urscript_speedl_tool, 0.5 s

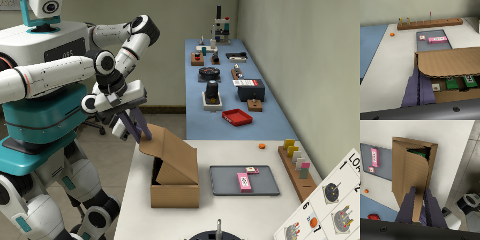R -102 500 911, 36 91 21, -93 37 0, 20. L -49 580 1010, 85 52 1, 4 -5 -100, 2. Base. Camera 680, 0 44 90, 100 0 0

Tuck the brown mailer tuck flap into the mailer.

speedl(in_tool([0.002, 0.006, 0.009, 0.00, 0.00, 0.00]), a=5) # right
rq_move(216) # right
speedl(in_tool([-0.001, -0.001, 0.001, 0.00, -0.01, -0.01]), a=5) # left
rq_move(216) # left
set_base([0.000, 0.000, 0.000])
